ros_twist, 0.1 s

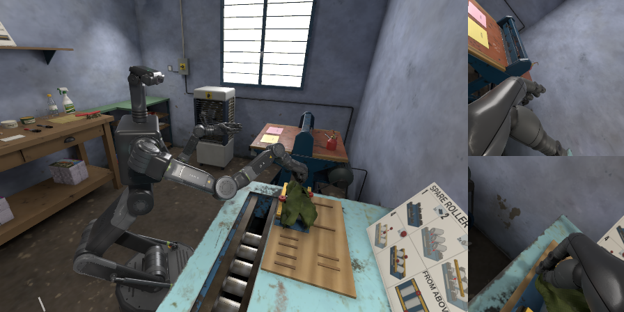R 727 -257 85, 20 -3 -98, 90 -39 19, 0, tips 8 43 124, 23 46 124, 8 52 128, -10 43 56, -22 42 51. L 523 143 259, 65 -75 10, -76 -65 4, 96, tips 15 12 123, 21 -106 124, 4 -106 125, -13 -107 122, -28 -104 102. Base. Camera 100 -1043 651, 30 86 -42, 95 -32 3

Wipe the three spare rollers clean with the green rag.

right_twist: {linear: {x: -0.030, y: -0.045, z: 0.024}, angular: {x: 0.00, y: 0.00, z: 0.00}}
right_gripper: {position: 0.000}
right_thumb: {thumb_x: 0.000, thumb_y: 0.000, thumb_z: 0.000}
right_index: {index_x: 0.000, index_y: 0.000, index_z: 0.000}
right_middle: {middle_x: 0.000, middle_y: 0.000, middle_z: 0.000}
right_ring: {ring_x: 0.000, ring_y: 0.000, ring_z: 0.000}
right_little: {little_x: 0.000, little_y: 0.000, little_z: 0.000}
left_twist: {linear: {x: 0.001, y: 0.007, z: -0.001}, angular: {x: 0.00, y: 0.00, z: 0.00}}
left_gripper: {position: 0.096}
left_thumb: {thumb_x: 0.000, thumb_y: 0.000, thumb_z: 0.000}
left_index: {index_x: 0.000, index_y: 0.000, index_z: 0.000}
left_middle: {middle_x: 0.000, middle_y: 0.000, middle_z: 0.000}
left_ring: {ring_x: 0.000, ring_y: 0.000, ring_z: 0.000}
left_little: {little_x: 0.000, little_y: 0.000, little_z: 0.000}
cmd_vel: {linear: {x: 0.000, y: 0.000}, angular: {z: 0.00}}
